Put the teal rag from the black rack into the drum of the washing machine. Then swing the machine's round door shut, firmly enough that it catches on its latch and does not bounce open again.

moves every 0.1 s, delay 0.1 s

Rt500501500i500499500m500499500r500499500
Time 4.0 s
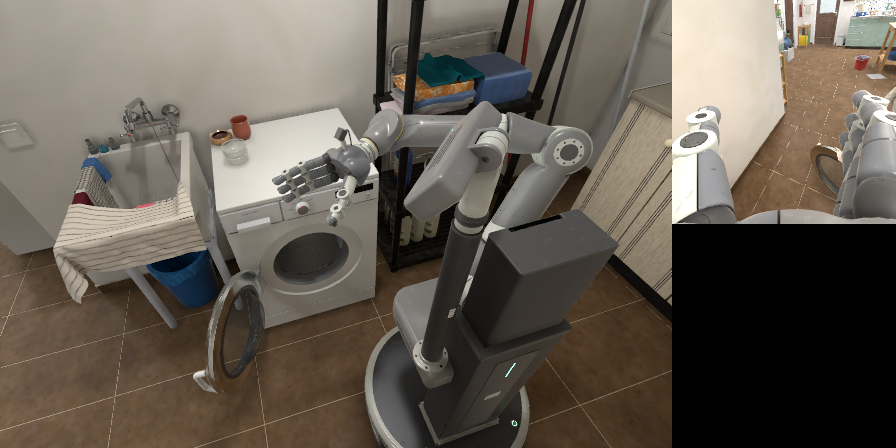C545 R481633403429520433434513574152t500408676i530590678m500590678r470590678e626623428

R503500504501501499500t500509500i500491500m500491500r500491500
R507499510503502497500t500512500i500488500m500488500r500488500
R513498518505503495500t500511499i500489499m500489499r500489499
R518498525507505492500t500508499i500490499m500490499r500490499
R524497534509506490500t500507500i500489500m500489500r500489500
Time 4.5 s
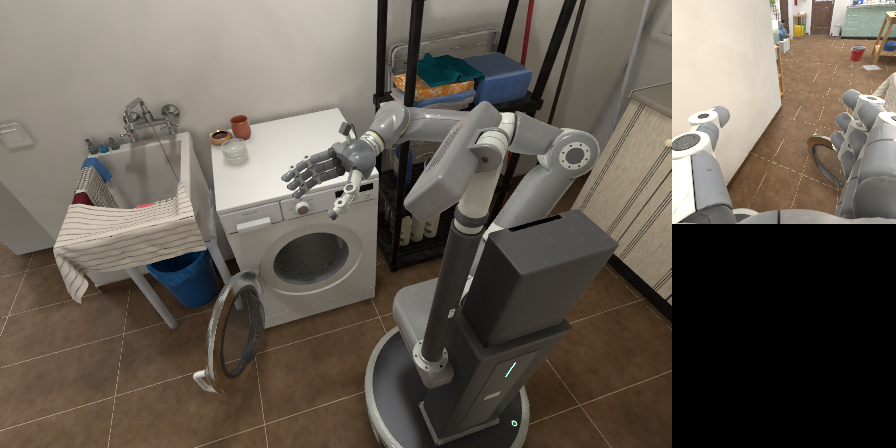C545 R485633409428528437438513577133t500420676i530577678m500577678r470577678e628623425

R528496539510507488500t500506500i500488500m500488500r500488500e506496477
R530497543510508487500t500507500i500488500m500488500r500488500e502495477
R530497542510508486500t500507499i500488500m500488500r500488500e502499490
R530497543510509485500t500508499i500488500m500488500r500488500e500500499
R530497545510509485500t500509500i500488500m500488500r500488500e496496496
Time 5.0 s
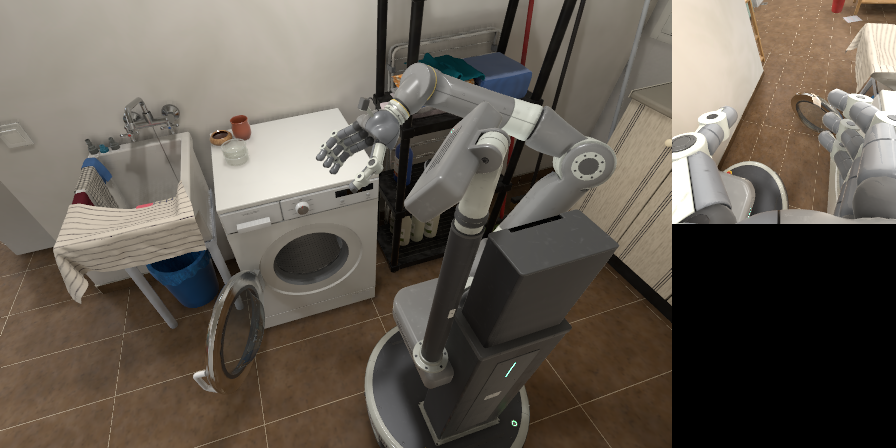C545 R502632431429554455453511588105t500430676i530559678m500559678r470559678e632623415

R530497544509509486500t500510500i500488500m500488500r500488500e491492491
R530497544508510486500t500511500i500488500m500488500r500488500e489492494
R530497543508510485500t500511500i500488500m500488500r500488500e491496504
R530497544507511486500t500511500i500489500m500489500r500489500e489495504
R530498544506511486500t500510500i500495500m500495500r500495500
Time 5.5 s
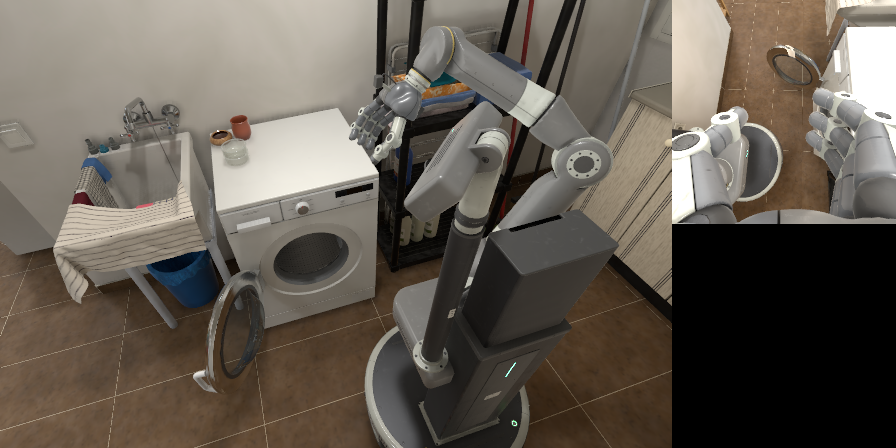C545 R520630455440577477474508596074t500444676i530541678m500541678r470541678e630621413

R530498543505512487500t500512500i500496500m500496500r500496500
R530498543505513488500t500512500
R531498543504513489500t500507500i500499500m500499500r500499500
R531499543503515491500t500507499i500495499m500495499r500495499
R531499543503517494500t500504500i500499500m500499500r500499500
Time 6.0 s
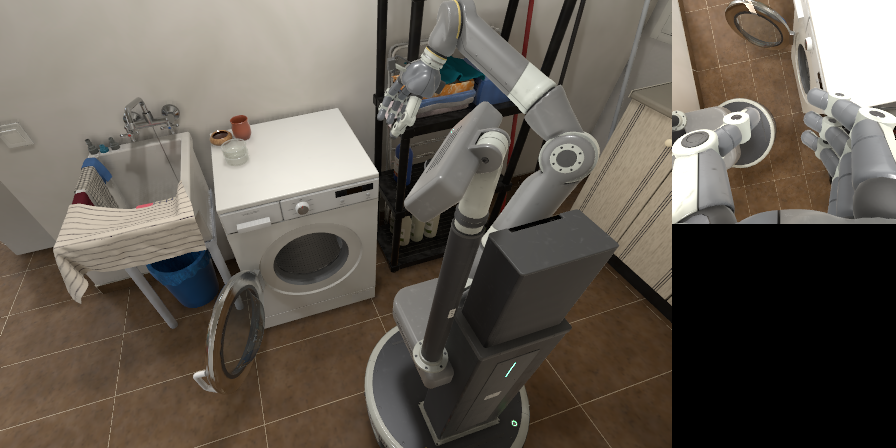C545 R540630482455589498503504600053t500458676i530535678m500535678r470535678e620616412

R532499542503518496500t500507499i500497500m500497500r500497500
R533499542503519497500t500516497i500494499m500494499r500494499
R534500542502519498500t500501500i500502500m500502500r500502500
R534500542502519499500
R534500543502519500500
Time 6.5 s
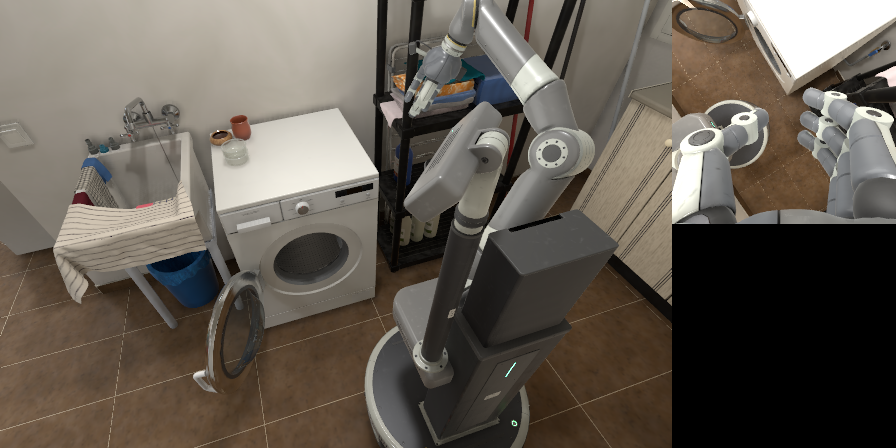C545 R558629502461591513534501594041t500467675i530532678m500532678r470532678e617614412

R533500542502519500500e490497506
R534501541502519501500e492498508
R534501541503519501500e498503513
R535501541503519501500e502506516
R535501541503519501500e504507518
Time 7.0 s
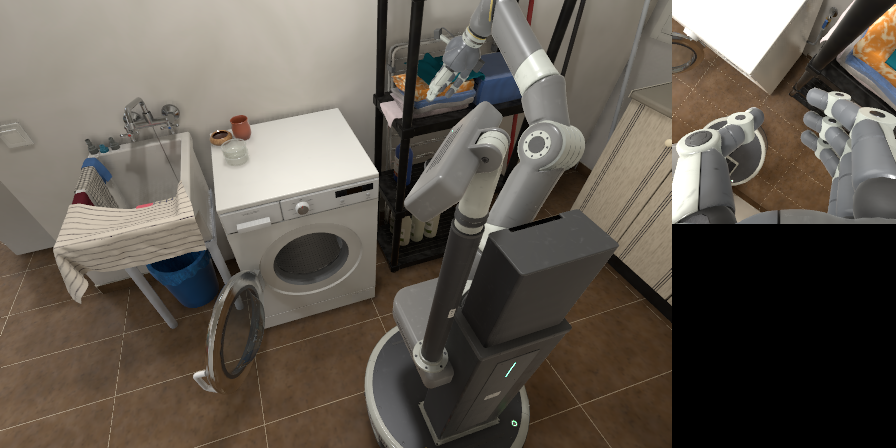C545 R580630527468590530568499573049t500463676i530535678m500535678r470535678e614615421

R535501542504519502500
R535501542505519503500
R534501541505518503500
R534500541506518503500
R534501542507518503500
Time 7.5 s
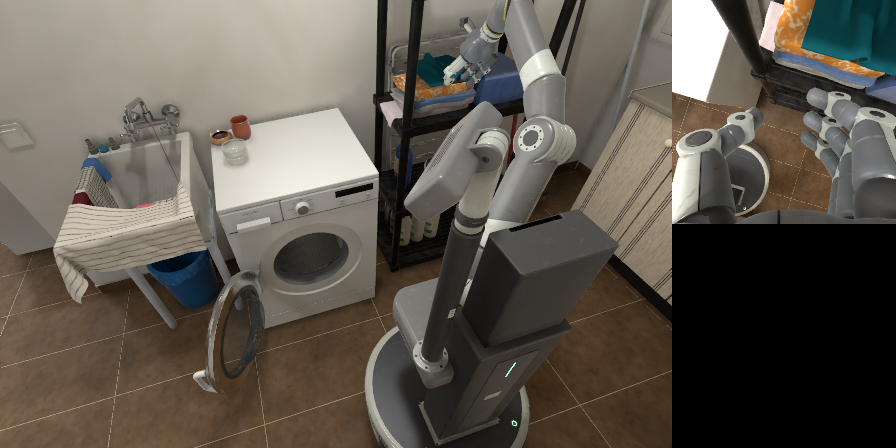C545 R598630547476586544587499549049t500463676i530535678m500535678r470535678e616619430

R534500542508518503500e507512518
R531500539508516503500
R527501534508514502500
R521500526507511502500
R515499519505508501500
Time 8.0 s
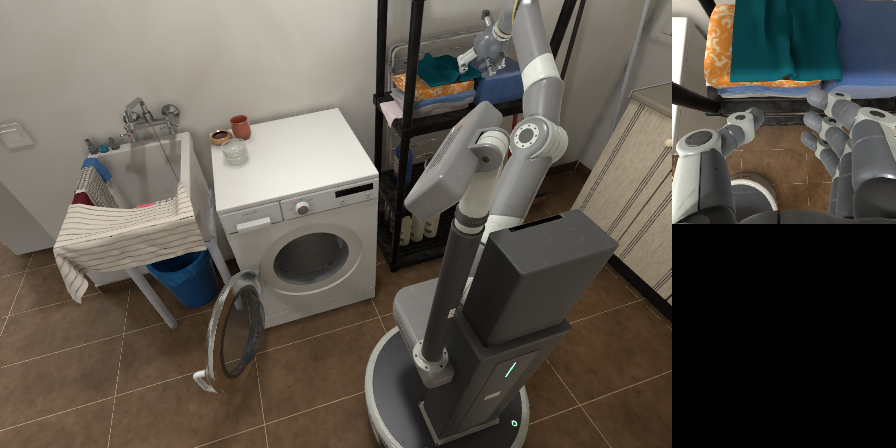C545 R616631567487579560598500521049t500463676i530535678m500535678r470535678e619626440

R508499512503505500500
R502499505502502500500
hold
hold
R499500501
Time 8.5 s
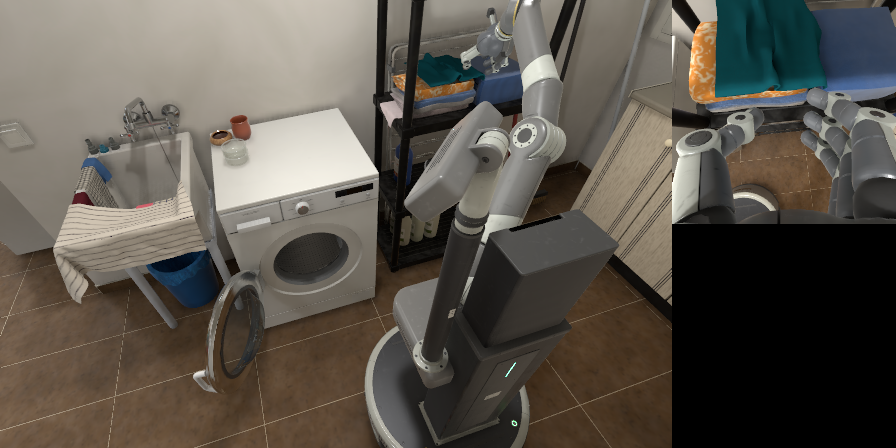C545 R619631571490577563599500515049t500463676i530535678m500535678r470535678e619627442

R497503505
R496506511
R493511518
R490515523
R489519526
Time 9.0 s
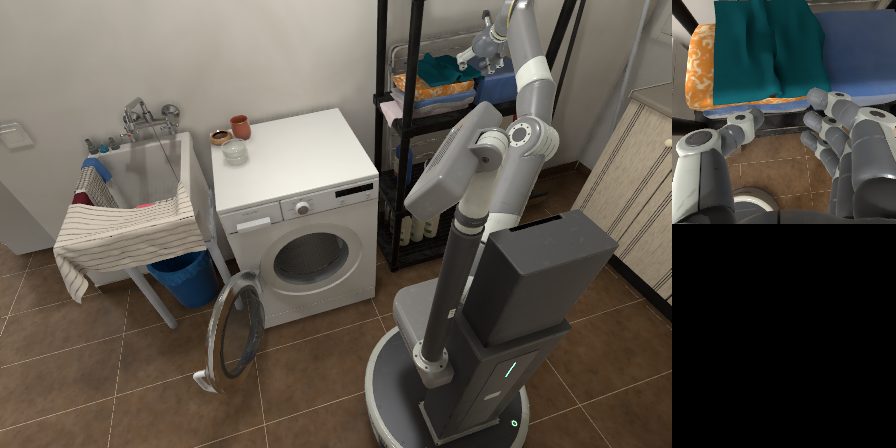C545 R617634577490577563599500515049t500463676i530535678m500535678r470535678e618629446

R490522525
R492521521t500506499i500497500m500497500r500497500
R495519516t500503500
R496515511t500506499
R497512507t500515496i500492498m500492498r500492498e506505502
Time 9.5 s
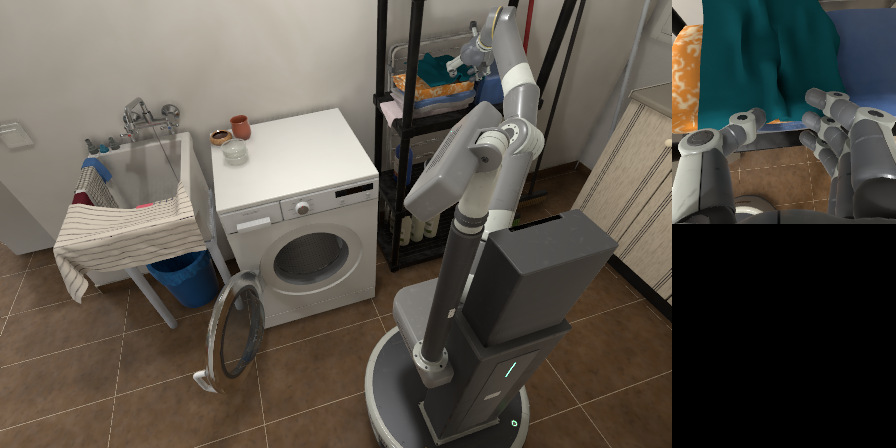C545 R613646589490577563599500515043t500466675i530533678m500533678r470533678e615636457

R498506503t500503500i500498500m500498500r500498500
Rt500497502i500500501m500500501r500500501
Rt500493502
R500500500t500502501i500497500m500497500r500497500
Ri500495500m500495500r500495500
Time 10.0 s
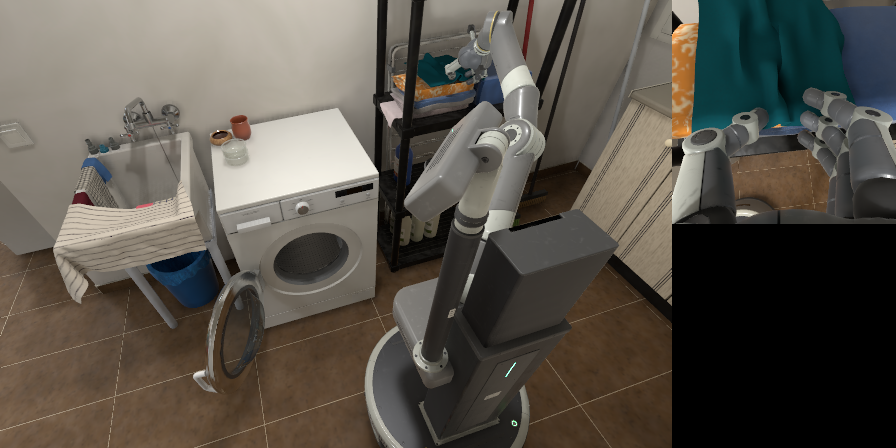C545 R612648590490577564599500515039t500468676i530531678m500531678r470531678e617637457

Ri500495500m500495500r500495500
Rt500504500i500495500m500495500r500495500
Rt500504500i500495500m500495500r500495500
Rt500504500i500495500m500495500r500495500
Rt500504500i500495500m500495500r500495500
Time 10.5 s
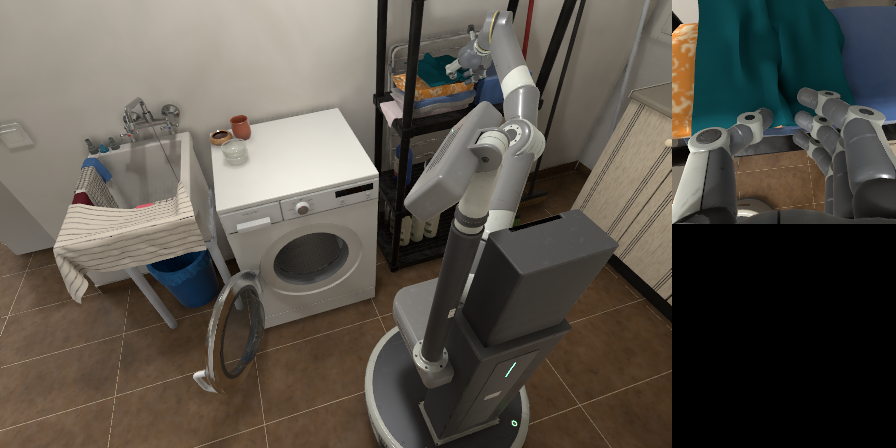C545 R612648590490577564599500515024t500475676i530523678m500523678r470523678e617637457

Rt500504500i500495500m500495500r500495500
Rt500504500i500495500m500495500r500495500
Rt500504500i500495500m500495500r500495500
Rt500504500i500495500m500495500r500495500
Rt500504500i500495500m500495500r500495500
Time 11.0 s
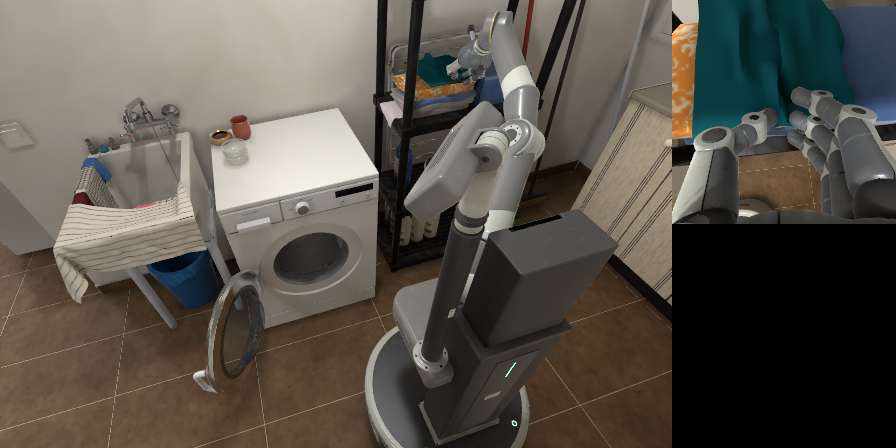C545 R612648590490577564599500515013t500480676i530516678m500516678r470516678e617637457

Rt500504500i500495500m500495500r500495500
Rt500504500i500495500m500495500r500495500
Rt500504500i500495500m500494500r500495500
Rt500505500i500495500m500494500r500495500
Rt500506500i500495500m500493499r500495500
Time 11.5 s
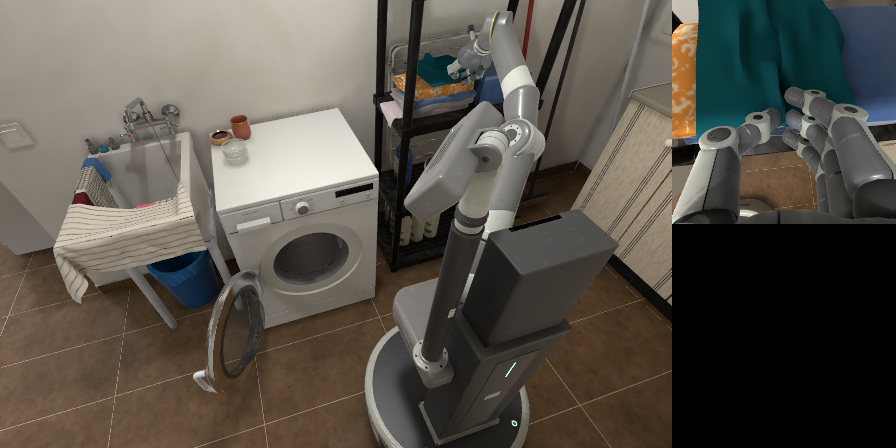C545 R612648590490577564599500515004t500483676i530509678m500511679r470509678e617637457

Rt500502500i500494500m500497499r500494500
Rt500513494i500494497m500490496r500494497
Rt500525488i500489495m500483493r500489495
Rt500533481i500486492m500478490r500486492
Rt500531483i500489495r500489495
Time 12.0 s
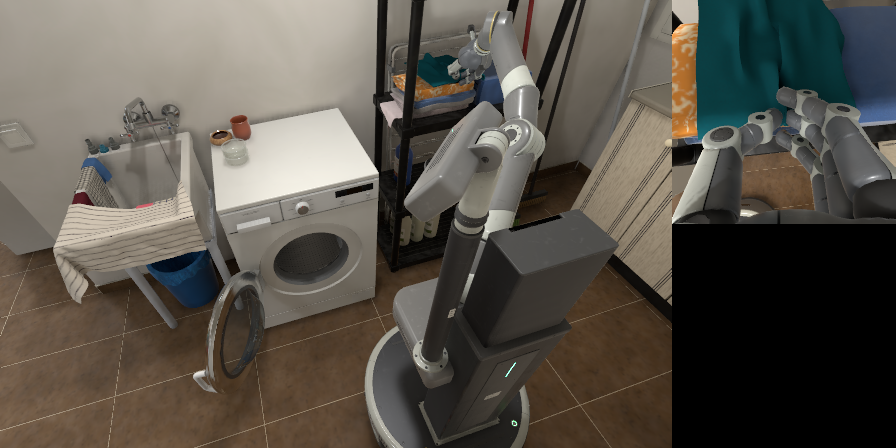C545 R612648590490577564599500515001t500487676i530498675m500512680r470498675e617637457

Ri500494497r500494497
hold
Rm500472489
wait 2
R501495497
R502490493
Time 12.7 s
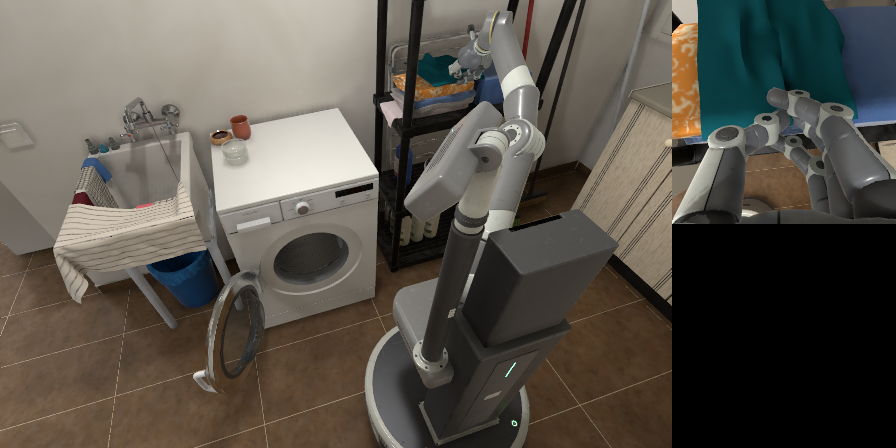C545 R612648590490577563599500515000t500495673i530490671m500517682r470490671e616637457

R503484489
R504480485499499500500t500521487
R505477478498498500500
R505475474497498499500
R506474470497498499500
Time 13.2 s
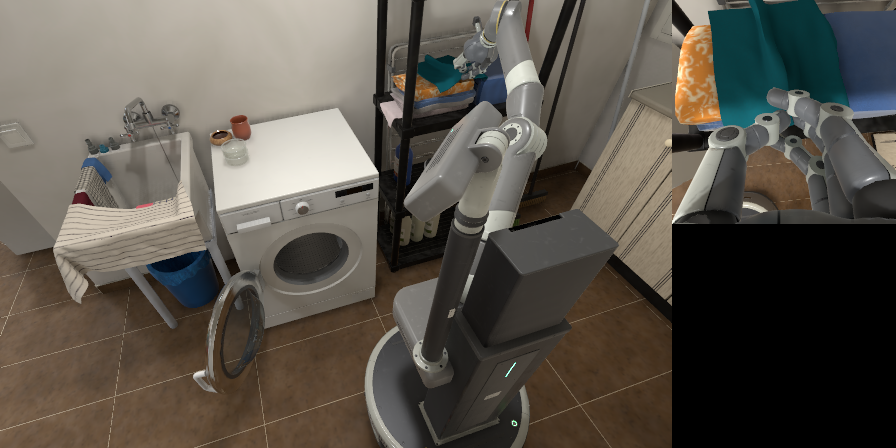C545 R614639583490577563599500516000t500496673i530490671m500518682r470490671e616633453

R505477470496497500500
R506481472496497500500
R504486477497497499500
R503490482497498499500
R502493487
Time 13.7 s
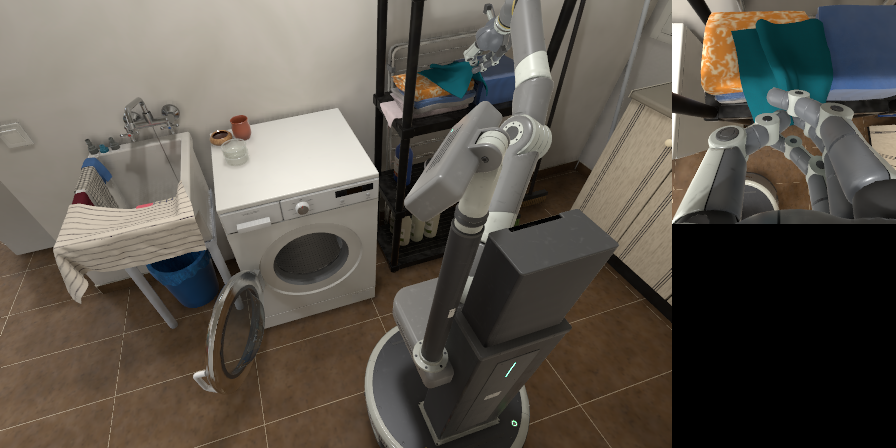C545 R617626566488581558598500521000t500496673i530490671m500518682r470490671e614628447

R500497494
hold
hold
hold
hold
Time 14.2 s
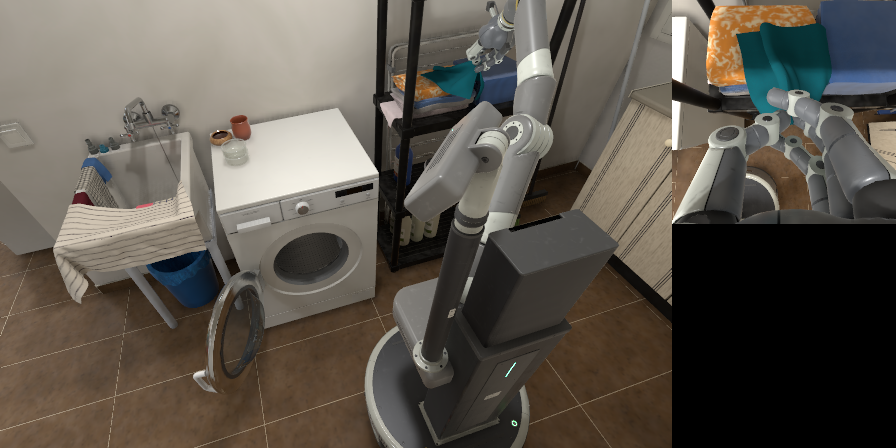C545 R617625564488582556598500521000t500496673i530490671m500518682r470490671e613627447

hold
hold
hold
hold
hold
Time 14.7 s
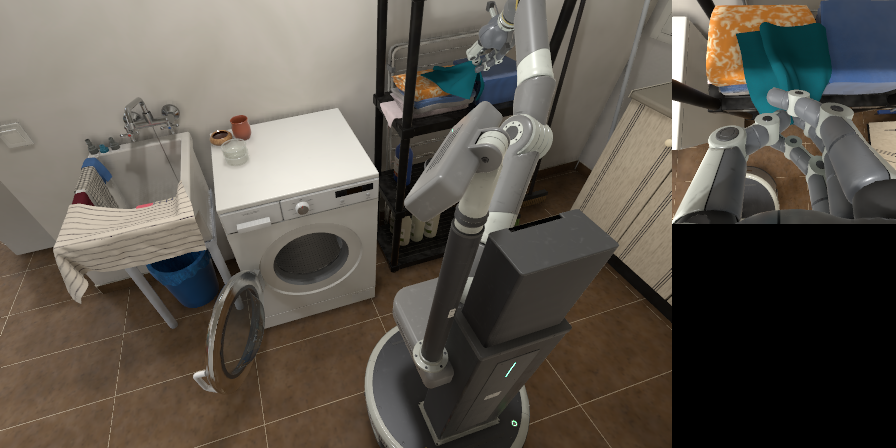C545 R617625564488582556598500521000t500496673i530490671m500518682r470490671e613627447

hold
hold
hold
hold
hold
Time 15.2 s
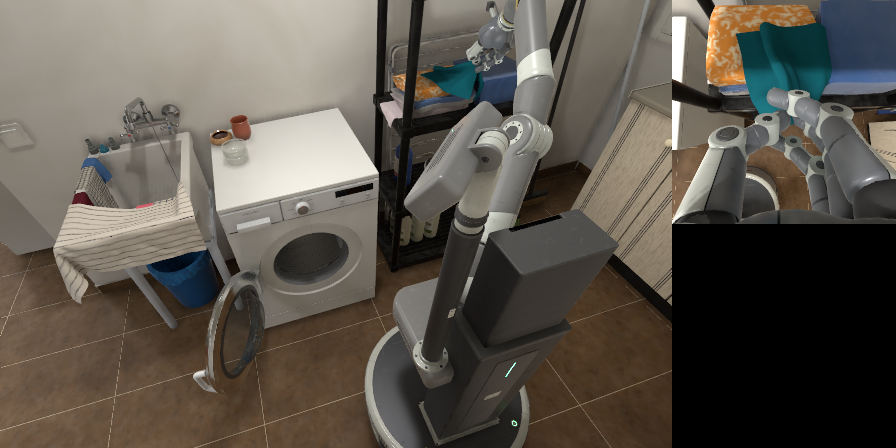C545 R617625564488582556598500521000t500496673i530490671m500518682r470490671e613627447

hold
hold
hold
hold
hold
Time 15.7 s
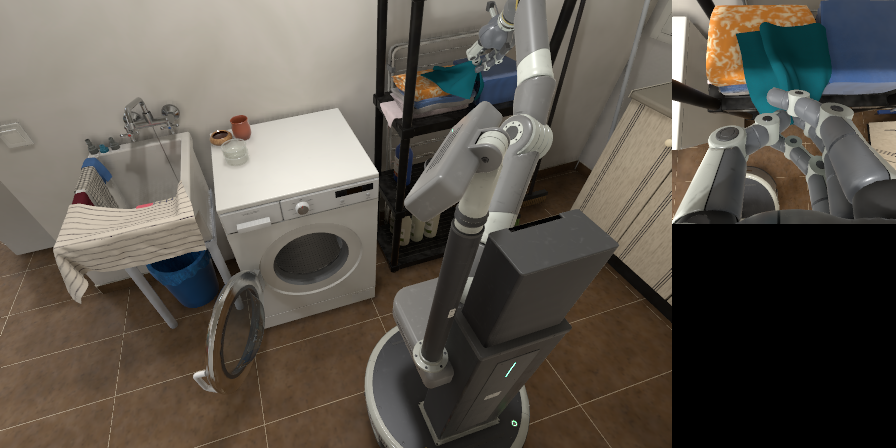C545 R617625564488582556598500521000t500496673i530490671m500518682r470490671e613627447

hold
R498504494499497499500
R495509488497495499500
R492514479496492499500e514492480
R488519473495489498500
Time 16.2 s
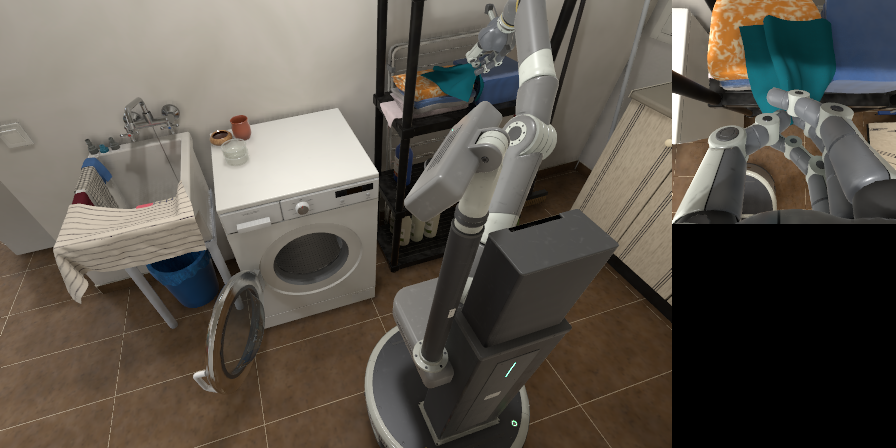C545 R616627562486583554597500525000t500496673i530490671m500518682r470490671e615626444

R485523467494486497500t500521487
R481527464493484497500i500499500
R479529463494483497500r500499500
R478530463495482498500m500469487e508492469
R477531463496482498500e509494471
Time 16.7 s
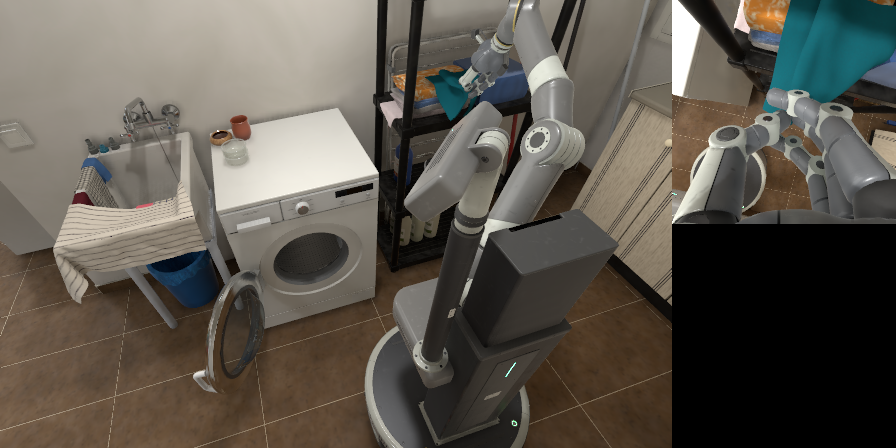C545 R606641544479589541587498550000t500496673i530489671m500518682r470490671e620619425

R476532465497482499500
R474532466497482500500
R473532468498482501500
R471532469499482502500e518506483
R470532470500482503500
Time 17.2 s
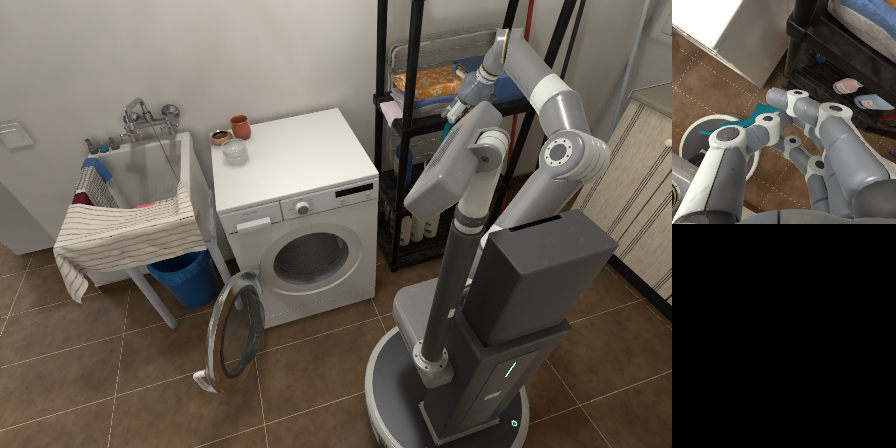C545 R591659525469591528565499576000t500497673i530489671m500518682r470489671e624617410

R470533472500482504500
R469533474500482505500
R468533475499483505500
R467534475499484504500
R466534476499486504500
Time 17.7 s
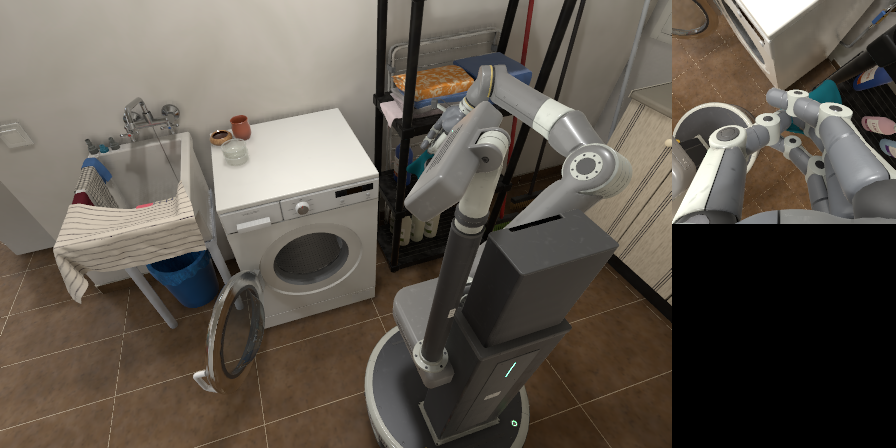C545 R574678510455588516536502593000t500497672i530489671m500518682r470489671e636623405

R466533477498488503500
R466534478498489502500
R465534478499491501500
R465534479499493500500
R464534480499494499500
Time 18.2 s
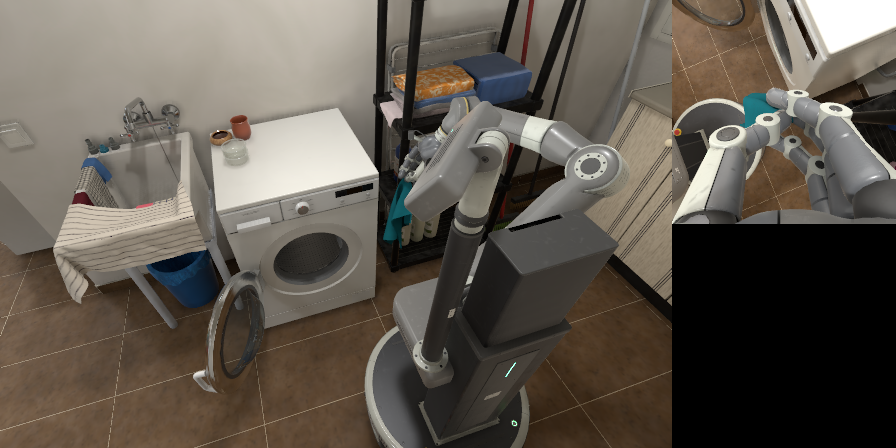C545 R552699496450586502513505599000t500497672i530489671m500518682r470489671e639627413

R463535482499496498500e488497520
R463535482499498497500
R463534483500500497500
R463535484500500498500
R463535486500501499500
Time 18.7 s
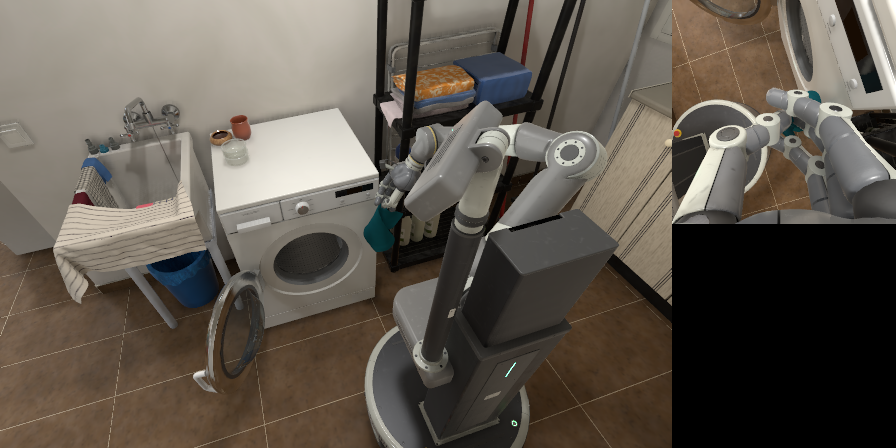C545 R531718486454589497507507599000t500497672i530489671m500518682r470489671e628623425

R462535487501501499500
R463534488
R465533490501502501500e472501527
R467532491501503501500e473503526
R468530492502503502500
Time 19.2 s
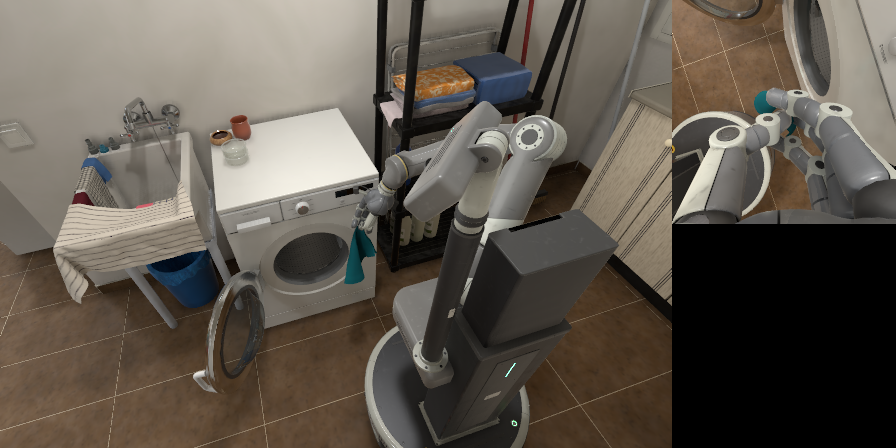C545 R512736480455589497508507599000t500497672i530489671m500518682r470489671e615622438

R468529492502502503500
R470528494502502503500
R471528495503503503500
R472527496503503504500
R473525497502504504500
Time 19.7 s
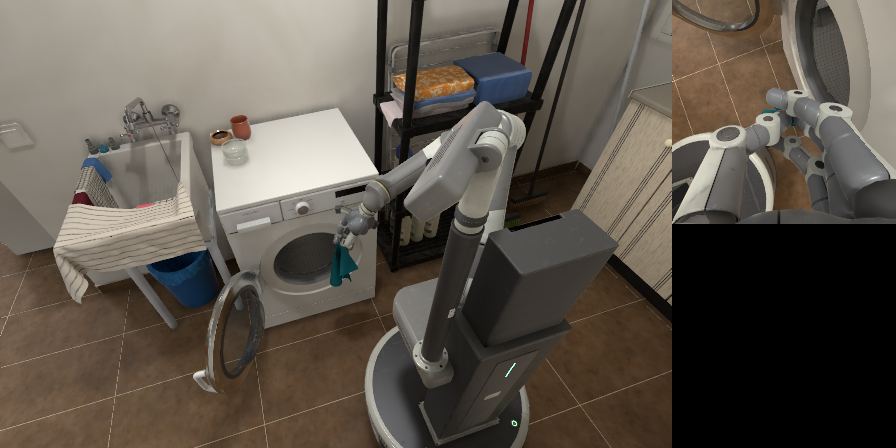C545 R495753476452587501511505599000t500497672i530489671m500518683r470489671e596625450

R474525498502504504500
R473526498503504505500
R473526499503505507500
R473526500504506508500e457514509
R474527502504508509500
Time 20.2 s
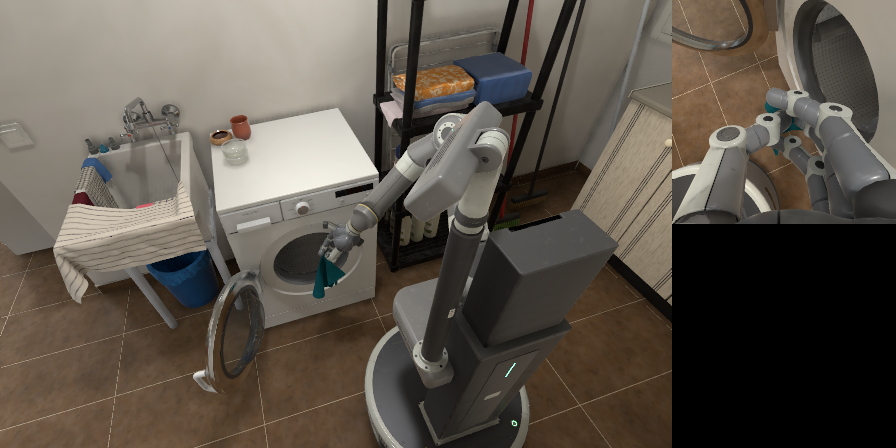C545 R480768475444582507517503598000t500497672i530489671m500518683r470489671e574629458

R475528505505509510500
R477526507506508512500
R479524509506508514500
R480522513507507515500
R480521515508506516500
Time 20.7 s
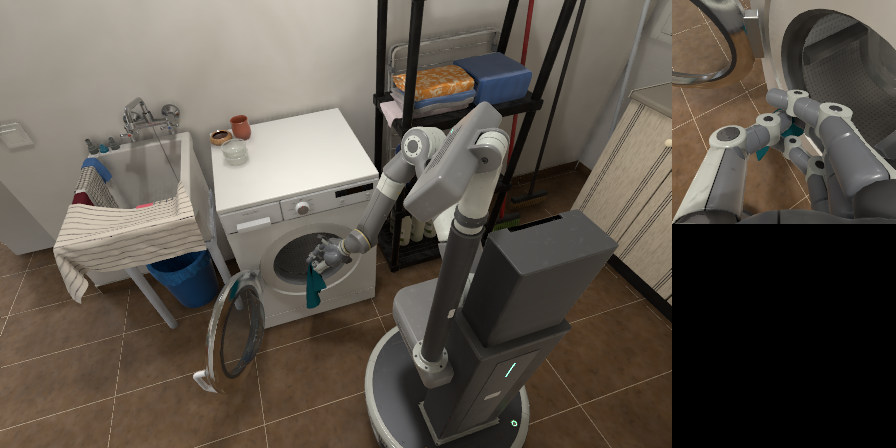C545 R466782477431568522531500595000t500497672i530489671m500518683r470489671e557646470

R481519517509504517500
R481518520510503517500
R482516521510502517500
R483514522511501517500e502561518
R484513525511501517500
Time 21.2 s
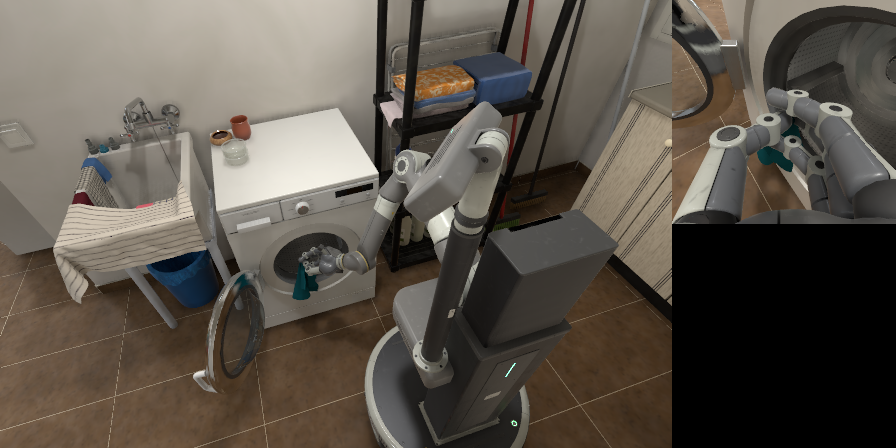C545 R455792487416541537538494593000t500498672i530489671m500518683r470489671e555678485

R484513528511502517500
R484512534510504516500
R483510539509507515500
R483508544508510512500e496546496
R485505546505512509500e491538493
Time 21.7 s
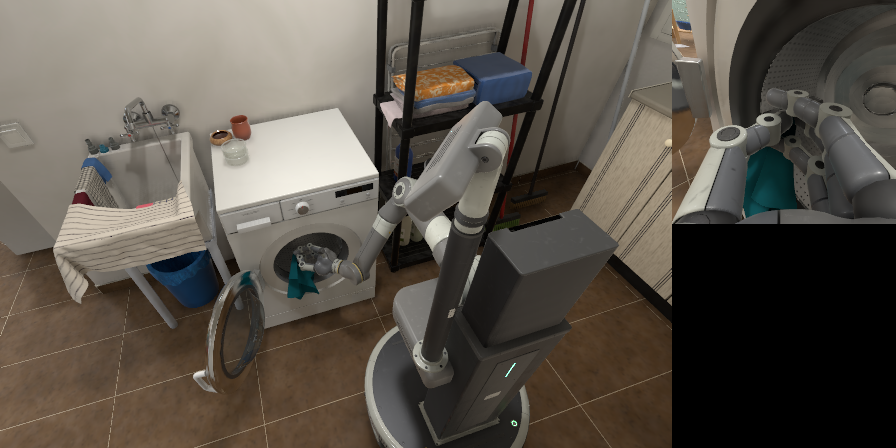C545 R446798503412508547546488588000t500498672i530489671m500519683r470489671e556709489

R486502546503513507500
R488501545501514504500
R491501544500515502500
R493503542498515501500
R494509538497515500500t500518489
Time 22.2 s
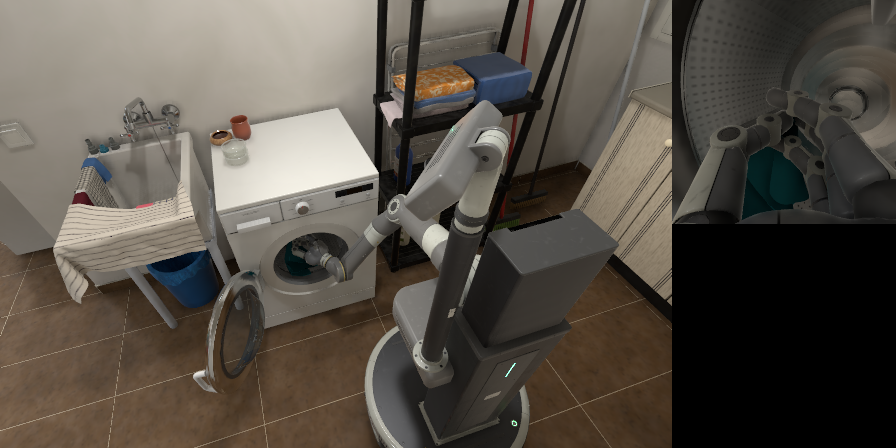C545 R439800530427496568568490572000t500499671i530489671m500519683r470489671e550726485

R497514534496514500500
R500522529494513499500
R503527525493512498500
R504530518493510498500
R506532514492509498500
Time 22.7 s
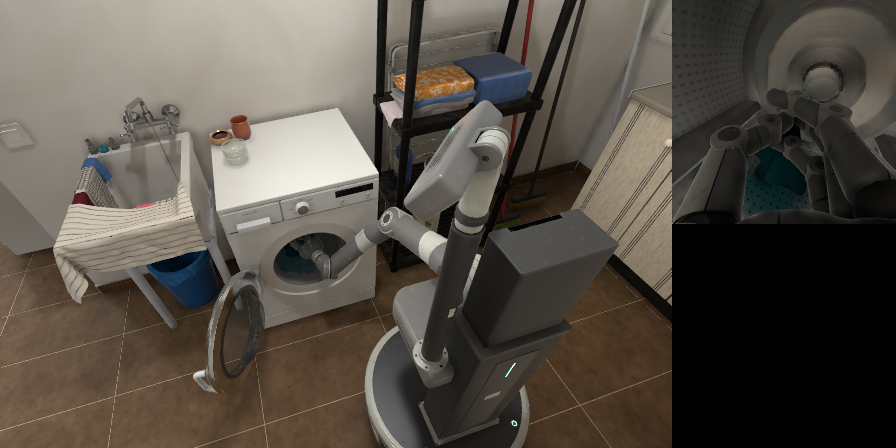C545 R439811546445504583583496555000t500499671i530489671m500519683r470489671e543737478

R507533510492508498500
R507531508493506498500
R506525504494504498500
R505516502496503499500
R502508501
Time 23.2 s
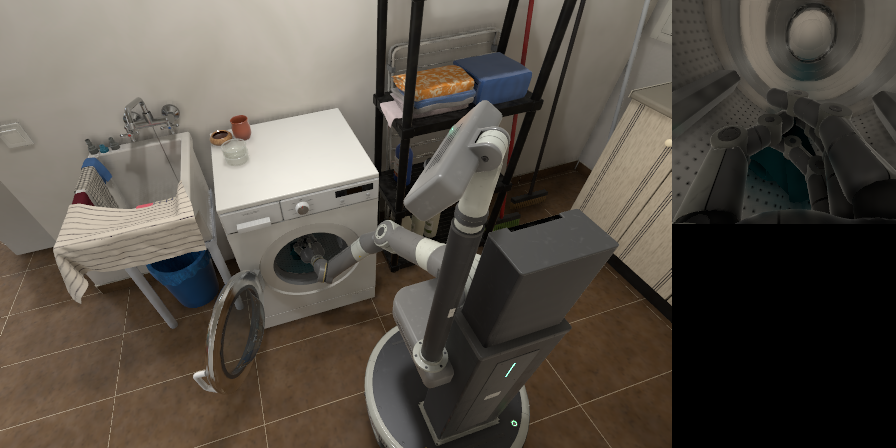C545 R443826550454515587588499547000t500500671i530489671m500519683r470489671e540744473

R500502500
hold
hold
hold
hold
hold
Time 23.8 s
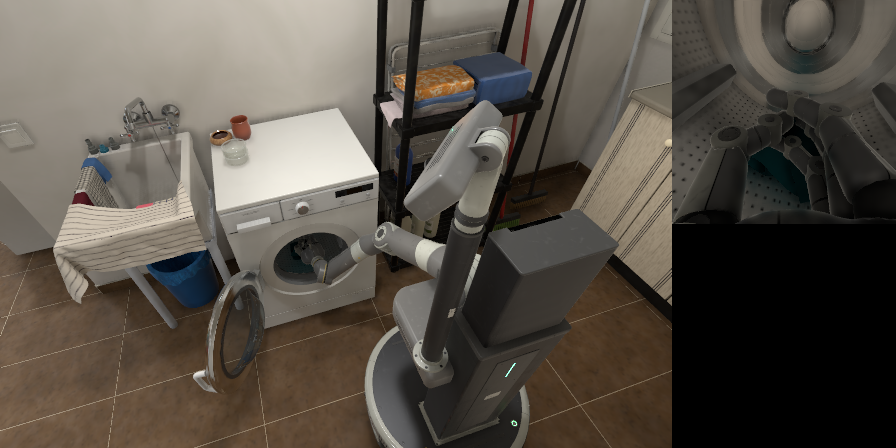C545 R443829550455517588589500545000t500500671i530489671m500519683r470489671e540745472

hold
Rt500511493i500505502m500473488r500505502
Rt500494500i500520505m500489493r500520505
Rt500477504i500527506m500503495r500527506
Rt500473505i500530505m500507496r500530505
Rt500473505i500521503m500508497r500521503
Rt500486502m500506499
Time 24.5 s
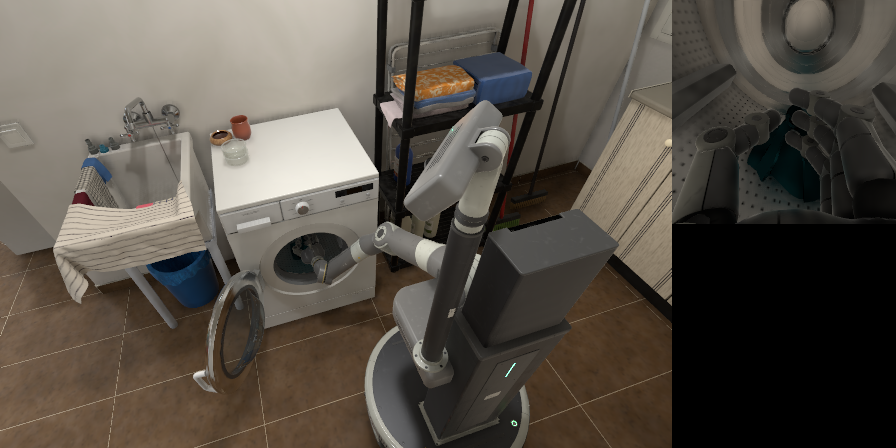C545 R443828550455517588589500545024t500476675i530521678m500524678r470521678e539745472

Rt500495501m500502500
Rt500501500
hold
hold
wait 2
R501497494
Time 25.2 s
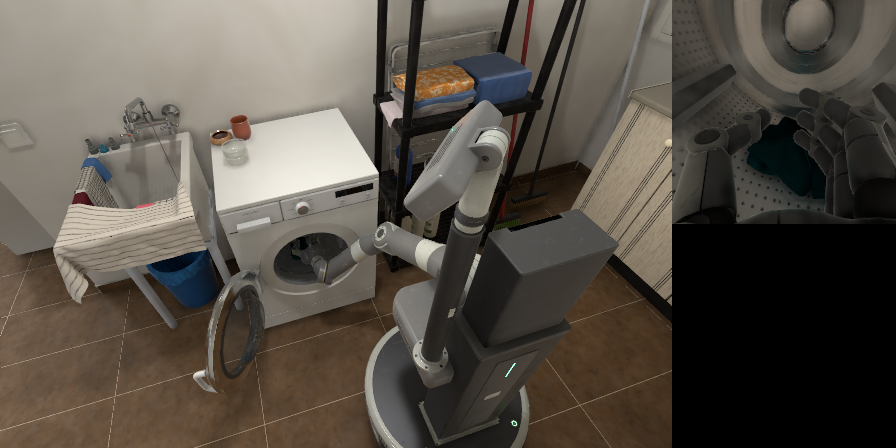C545 R443828550455517588589500545031t500472676i530526678m500526678r470525678e539745472

R502493486499499500500
R502488478499498499500e508483513
R503484471499497499500e510480515
R503480463498496499500e517479517
R504477458497496498500
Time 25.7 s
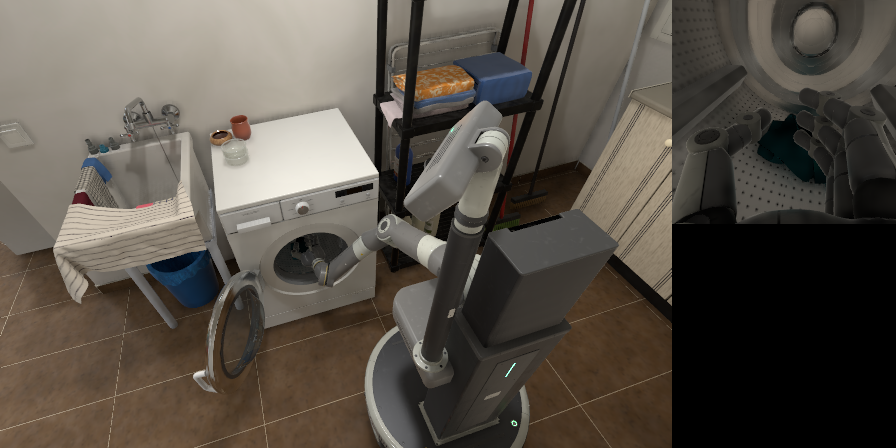C545 R444823538452519586587500549030t500472676i530526678m500526678r470525678e546736480

R503474455496496498500
R503474455496495497500
R503474455495495496500
R502474455494496495500
R501472456492497494500
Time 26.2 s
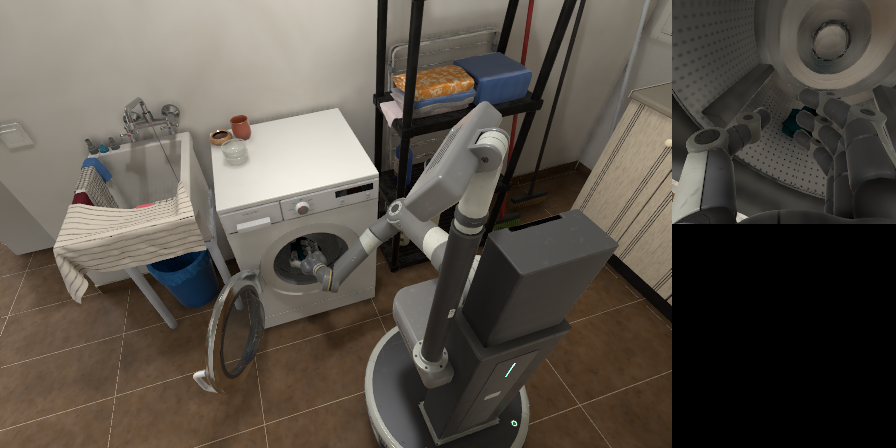C545 R445809513446530579583500556030t500472676i530526678m500526678r470525678e553724486

R501471456491496493500
R500470457489496491500
R498469458487497489500
R496467459487497488500
R495467460487495488500
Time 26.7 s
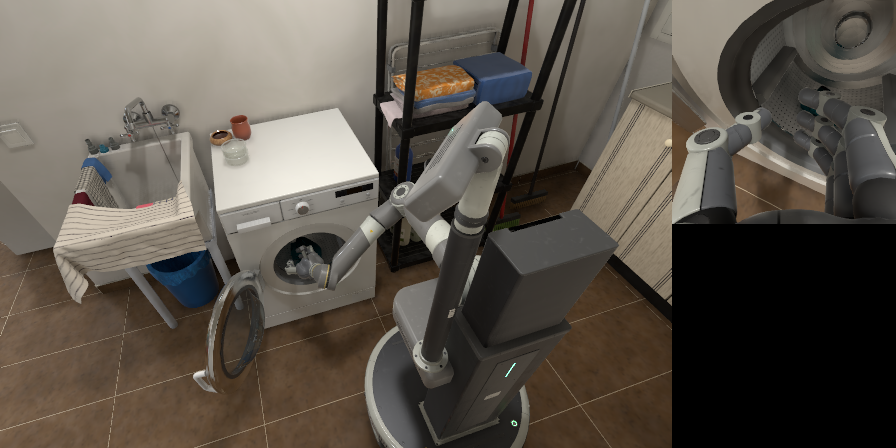C545 R444794491447551568579500561030t500472676i530526678m500526678r470525678e554710488

R492465461487494488500
R489463462487493488500e490460493
R485462465488492488500e491463492
R481461468490490489500e490469491
R477461471492488491500e490476491
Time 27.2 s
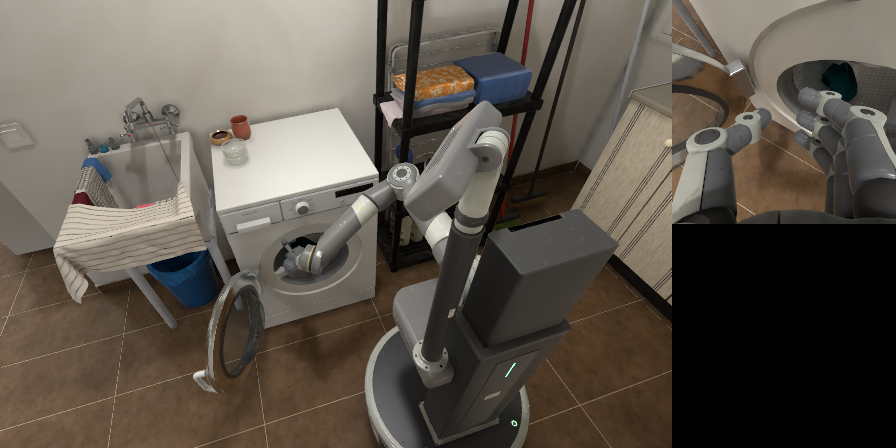C545 R439776470454575548571499570030t500472676i530526678m500526678r470525678e549688486

R474461473493487493500e489482491
R471462476495486494500e487488491
R469463477496485495500e485493491
R467466477497485496500e481498490
R465468478497485497500
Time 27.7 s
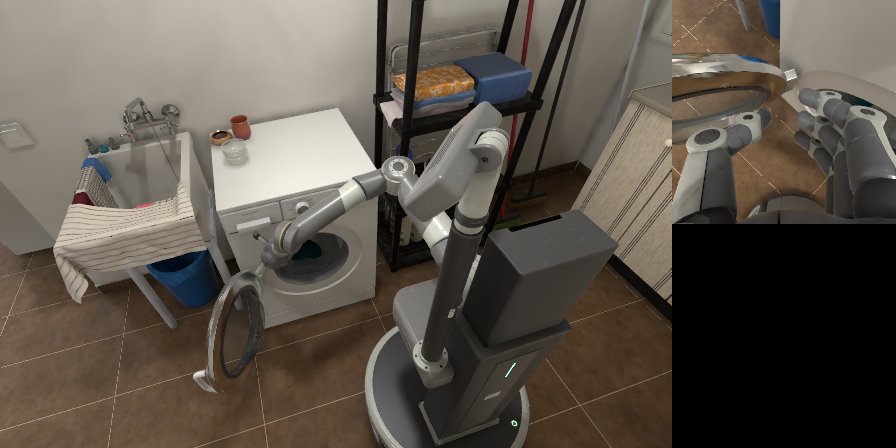C545 R424755456455585527551499586030t500472676i530526678m500526678r470525678e542679481

R462472478497485496500
R460474477498486495500e465503478
R459478476499487495500e461506473
R458481476499488495500e459505467
R457485475499489496500e458506462
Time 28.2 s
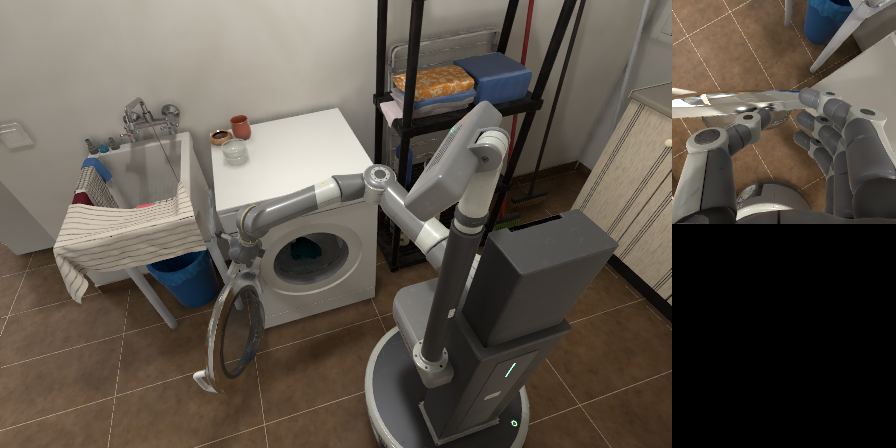C545 R403740443458590511525500597030t500472676i530526678m500526678r470525678e524680470

R456490474499490497500e459511458
R457500472500492499500
R459508470501494501500
R463516469501496504500
R467522470501498506500
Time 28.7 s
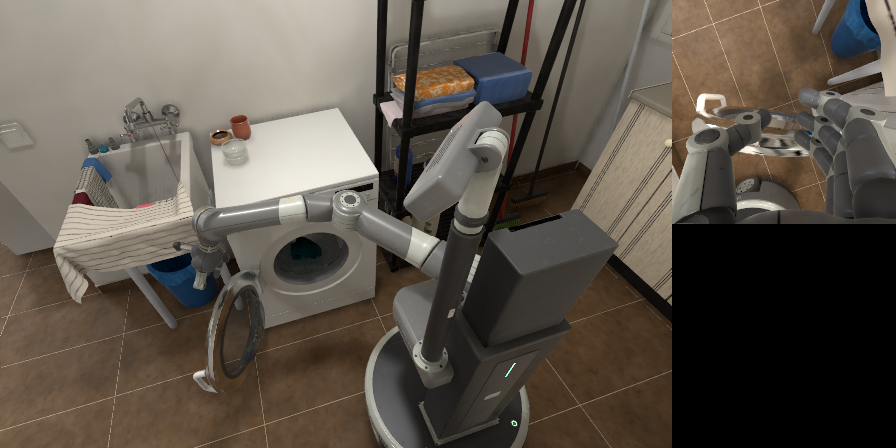C545 R379737428463593502508501600030t500472676i530526678m500526678r470525678e500685446

R473527472501500507500
R480527473501501508500
R490522478501502507500
R498516483501502505500
R501509491500502503500
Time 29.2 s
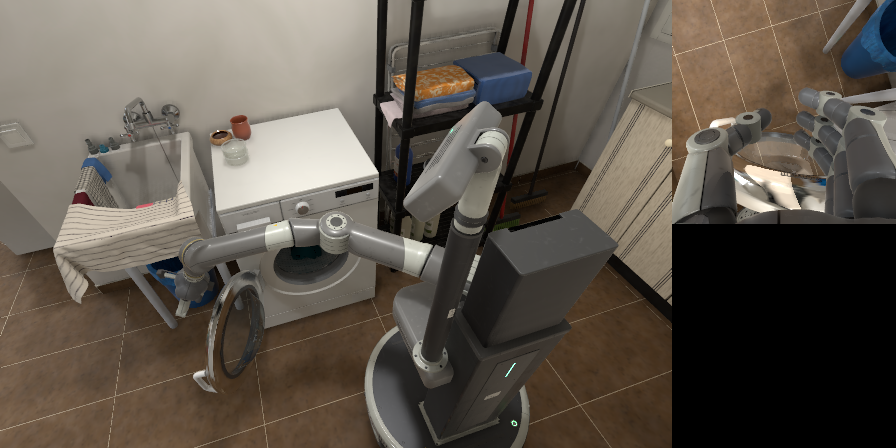C545 R365750413454589503506500600030t500472676i530526678m500526678r470525678e493693434

hold
hold
hold
R504505494500501501500
R509509488500503501500e503502507
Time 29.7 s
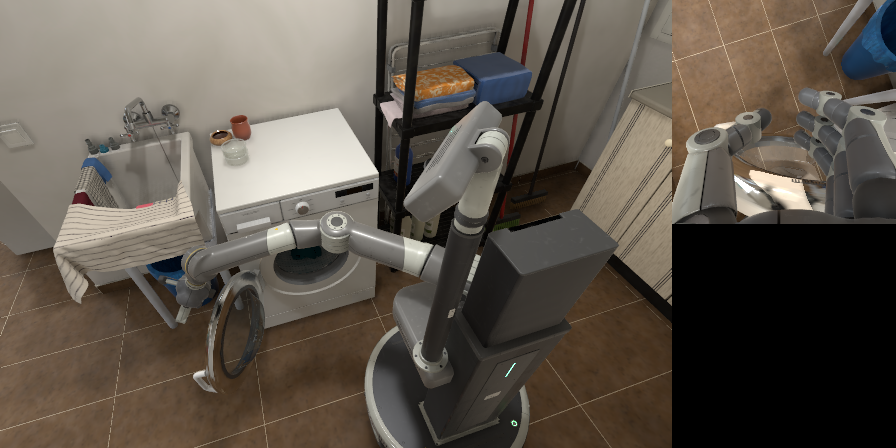C545 R365753411452588504509500600030t500472676i530526678m500526678r470525678e494694436

R514510487500504501500e505502511
R518508489500504501500
R521506489500504501500
R525505489500505500500
R530506489500506499500
